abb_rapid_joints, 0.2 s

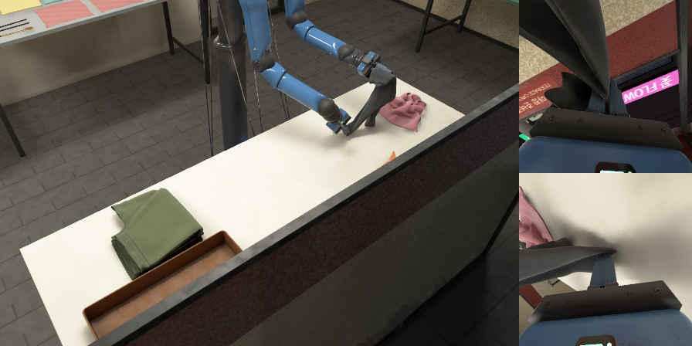R joints 7 2 70 39 -57 -168, 497 -144 19, 37 50 -79, -46 -63 -62, 0. L joints -28 5 84 160 0 164, 614 -69 286, 88 -47 -1, 39 71 59, 10. Torso joints 826. Base. Camera 699 -1733 1246, -26 67 -69, 93 36 0
T_ROB_R: MoveAbsJ [6.7,1.5,70.2,39.5,-57.3,-168.1], vmax, fine, tool0;
T_ROB_R: g_MoveTo 0.0;
T_ROB_L: MoveAbsJ [-28.0,4.5,84.5,159.7,-0.2,164.5], vmax, fine, tool0;
T_ROB_L: g_MoveTo 9.9;
Set_torso [826.5];
Set_base [0.0,0.0,0.0];

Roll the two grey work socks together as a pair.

T_ROB_R: MoveAbsJ [6.7,1.5,70.1,39.4,-57.4,-167.9], vmax, fine, tool0;
T_ROB_L: MoveAbsJ [-28.0,4.5,84.6,159.2,-0.2,164.9], vmax, fine, tool0;
T_ROB_L: g_MoveTo 9.2;
Set_base [0.0,-0.1,0.0];
